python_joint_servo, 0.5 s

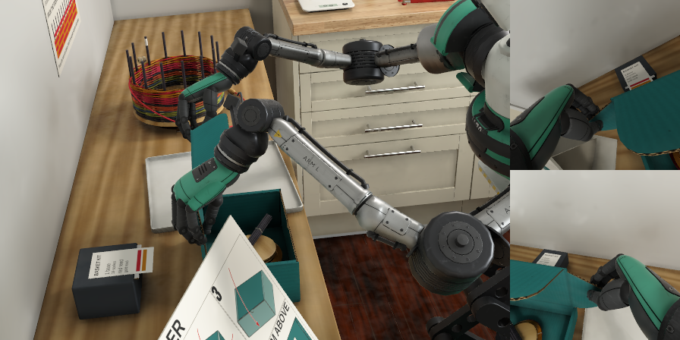R joints 64 45 -39 96 56 -65 54, 649 -168 208, 15 51 -85, 98 -16 7, 0, tips 15 39 124, 21 53 125, 4 53 125, -13 53 121, -28 50 109. L joints 79 31 -49 88 40 -91 49, 648 157 211, 2 -6 -100, -98 -18 -1, 0, tips 15 -39 124, 21 -52 125, 4 -54 125, -12 -54 121, -27 -51 109. Torso joints 204. Base. Camera 607 1091 856, -5 -86 -51, -99 9 -6
right.servo_j([1.124, 0.782, -0.672, 1.682, 0.984, -1.139, 0.942])
right.gripper.move(0.000)
right.move_thumb(0.015, 0.039, 0.124)
right.move_index(0.021, 0.053, 0.125)
right.move_middle(0.004, 0.053, 0.125)
right.move_ring(-0.013, 0.053, 0.121)
right.move_little(-0.028, 0.050, 0.109)
left.servo_j([1.374, 0.546, -0.854, 1.538, 0.706, -1.594, 0.863])
left.gripper.move(0.000)
left.move_thumb(0.015, -0.039, 0.124)
left.move_index(0.021, -0.052, 0.125)
left.move_middle(0.004, -0.054, 0.125)
left.move_ring(-0.012, -0.054, 0.121)
left.move_little(-0.027, -0.051, 0.109)
torso.move(0.204)
base.move(0.000, 0.000, 0.000)

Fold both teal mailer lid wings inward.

right.servo_j([1.051, 0.809, -0.669, 1.899, 0.688, -1.305, 1.449])
right.move_thumb(0.015, 0.050, 0.121)
right.move_index(0.021, 0.049, 0.124)
right.move_middle(0.004, 0.051, 0.124)
right.move_ring(-0.012, 0.051, 0.121)
right.move_little(-0.028, 0.051, 0.109)
left.servo_j([1.385, 0.461, -0.928, 1.613, 0.515, -1.815, 1.253])
left.move_thumb(0.016, -0.047, 0.121)
left.move_index(0.020, -0.049, 0.124)
left.move_middle(0.004, -0.053, 0.124)
left.move_ring(-0.013, -0.051, 0.120)
